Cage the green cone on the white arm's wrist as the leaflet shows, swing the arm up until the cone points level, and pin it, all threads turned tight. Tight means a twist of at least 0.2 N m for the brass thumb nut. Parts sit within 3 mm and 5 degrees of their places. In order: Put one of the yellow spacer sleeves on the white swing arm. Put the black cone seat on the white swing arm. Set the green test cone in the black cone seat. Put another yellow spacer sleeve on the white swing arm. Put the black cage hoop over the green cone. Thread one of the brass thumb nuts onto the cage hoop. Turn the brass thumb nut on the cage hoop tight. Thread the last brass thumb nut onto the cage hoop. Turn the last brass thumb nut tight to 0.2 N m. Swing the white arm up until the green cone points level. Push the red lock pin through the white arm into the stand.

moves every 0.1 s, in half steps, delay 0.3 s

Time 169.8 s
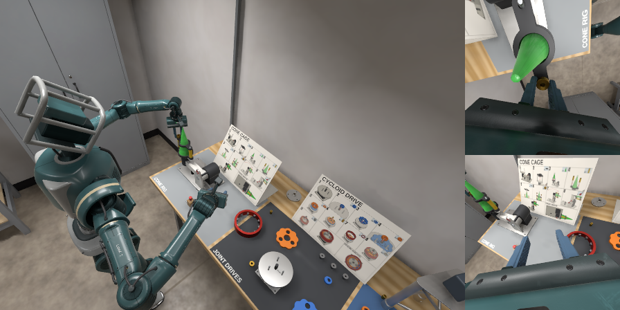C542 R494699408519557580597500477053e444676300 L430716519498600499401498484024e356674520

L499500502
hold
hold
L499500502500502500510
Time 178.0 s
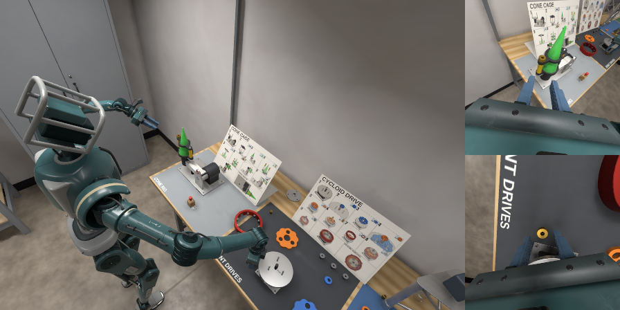C542 R535765361499600500532501595045e472679333 L401699519581558494492500400032e281675514

hold
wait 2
R500502500500500500497
R500506500
R500510500
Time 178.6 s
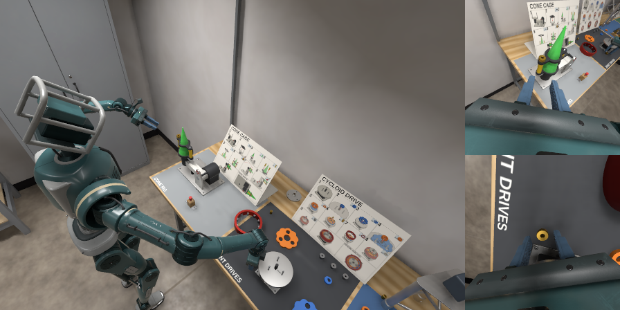C542 R535767361499600500532500595045e472681334 L401699519582558494492500400032e281675514

R500512500501500498500
R500512500500500497496
R500512500
R500512500
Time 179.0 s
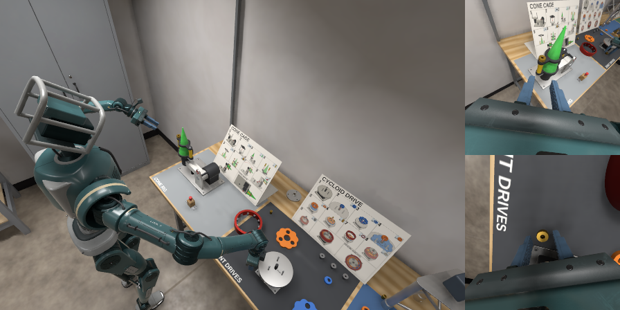C542 R535769361499600500532500595042e472681335 L401699519582558494492500400032e281675514

R500510500
R500506500
hold
hold
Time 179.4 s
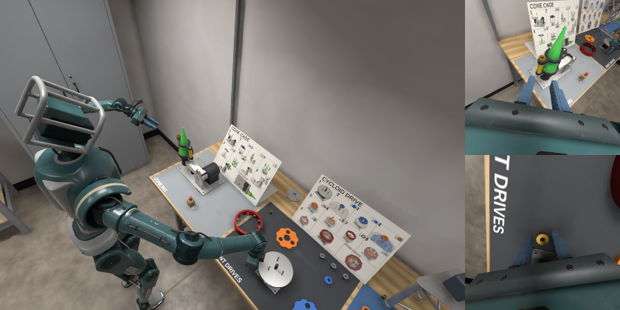C542 R535772361500600500532500595038e472682335 L401699519581558494492500400032e281675514

R500500500500500500476
hold
hold
hold
hold
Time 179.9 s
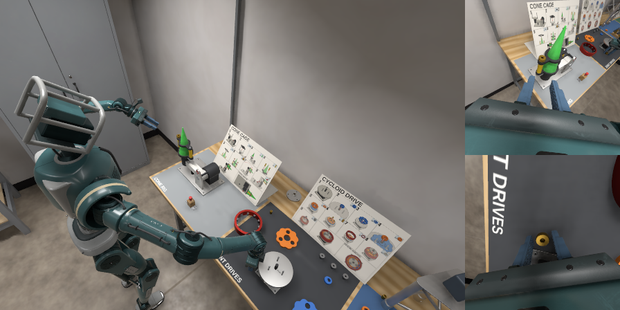C542 R535772361500600500532500595034e472683335 L401699519581558494492500400032e281675514

hold
R499476502
R495452509
R484436528502498501500 L498500499
R471434546502496501500
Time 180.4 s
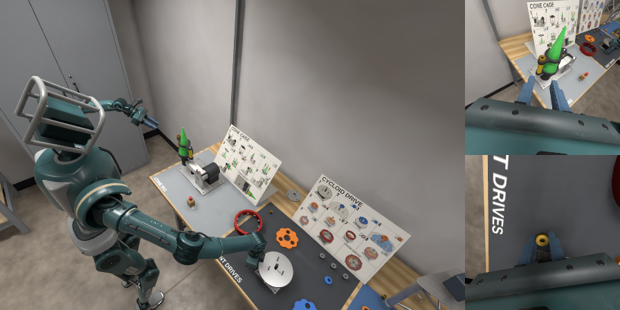C542 R535772361500600500532500595024e472683335 L401699519582558494492500400032e281675514

R461436562500494500500
R455440572500492500500e498472493 Le499500502
R455442575499492502500
R454442576500494503500
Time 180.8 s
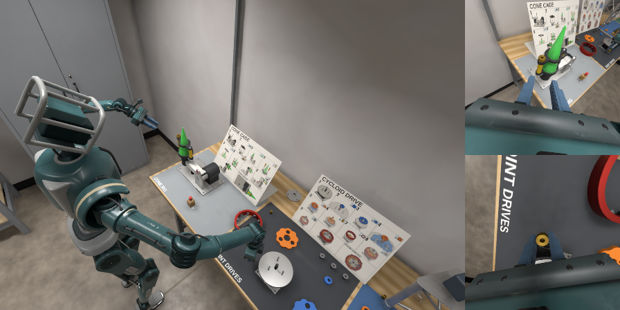C542 R531760366500600501531499595024e471677330 L400699519582558494492500400032e281675514

R454442576502494501500
R455442575500492500500
R454442576500492500500
R453444575502494501500
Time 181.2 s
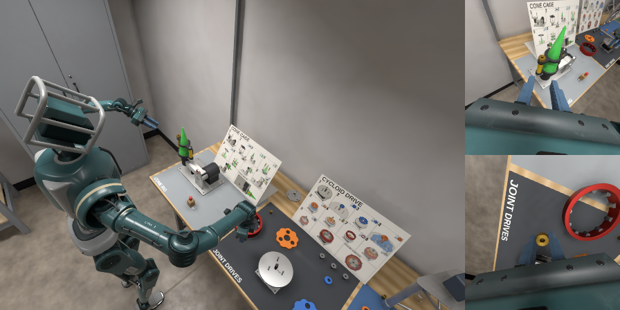C542 R521746382500600500525500597024e471672330 L400699519581558494492500400032e281675514

R454442576502494501500
R454442576500492500500e514472543
R453444578500492500500
R453446575502492501500
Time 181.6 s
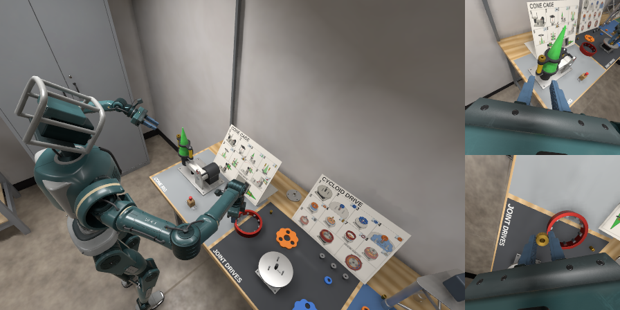C542 R511733399501600500520500598024e472669334 L400699519581558494492500400032e281675514

R452450579502492501500
R452456579500494500500
R450460584500494500500
R446466586500492500500e504474574
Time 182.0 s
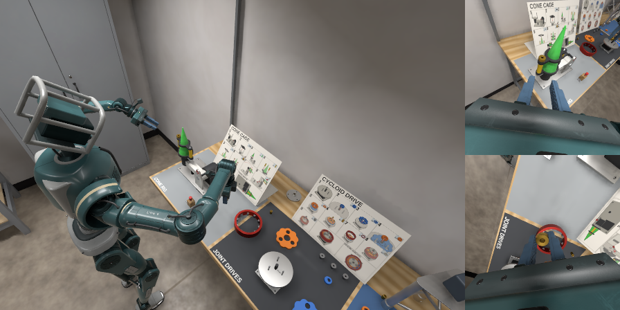C542 R500721416501600501514499599024e475663344 L400699519582558494492500400032e281675514

R446472586500492500500e500476578
R446476586502492501500e496480580
R447482588502492501500e491484582
R445488590500494500500e486488585
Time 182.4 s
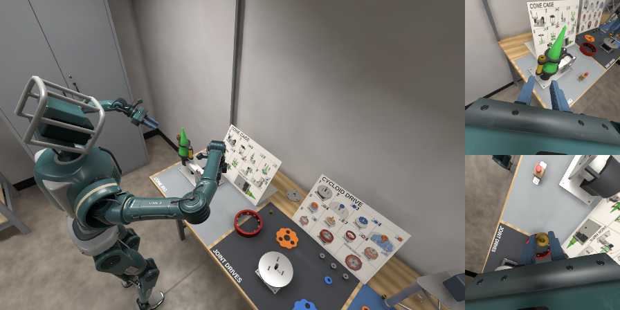C542 R489712434501600500509500600024e477658359 L400699519581558494492500400032e281675514

R445492590500494500500e481492588
R445494587501492498500e476494584
R444494589501492498500e469496586
R445494590503492500500e464498587
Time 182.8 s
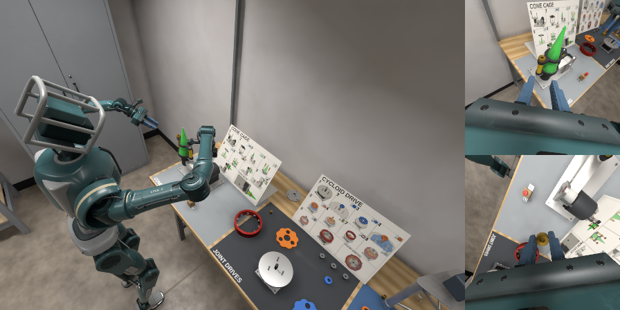C542 R477708453500600500503500600024e475654378 L401699519581558494492500400032e281675514

R444494591502492501500
R444496589500494500500
R444496589501494498500
R446496586503492500500
